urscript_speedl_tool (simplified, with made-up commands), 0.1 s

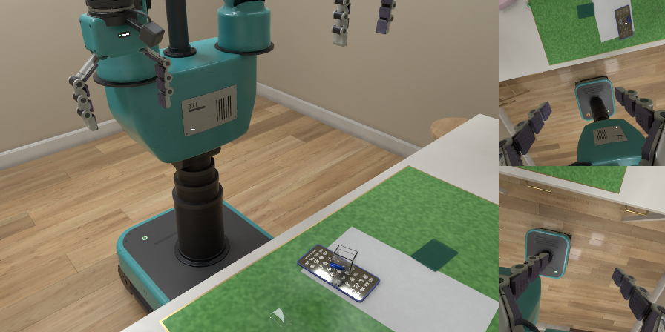R -194 287 616, 0 100 0, -76 0 -65, 116. L 207 206 779, 0 100 0, -76 0 -65, 116. Camera 513, 0 53 85, 100 0 0

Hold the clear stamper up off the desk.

right: speedl(in_tool([0.003, -0.002, -0.005, 0.00, 0.00, 0.00]), a=5)
right: rq_move(88)
left: speedl(in_tool([0.002, 0.000, 0.004, 0.00, 0.00, 0.00]), a=5)
left: rq_move(88)
